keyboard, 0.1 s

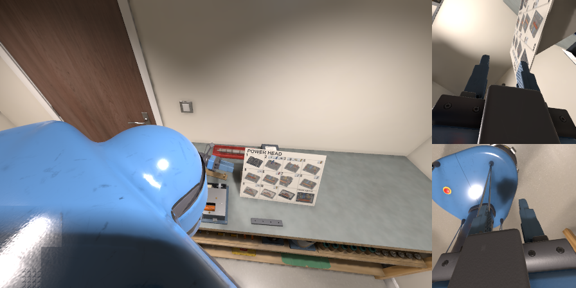R 218 949 -201, 1 100 0, 50 0 -86, 46. L 81 655 520, 96 14 -24, 13 50 85, 45. Base. Head 55 43. Camera 1685, 0 68 73, 100 0 0

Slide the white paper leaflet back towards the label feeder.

L> a2 r8 s7
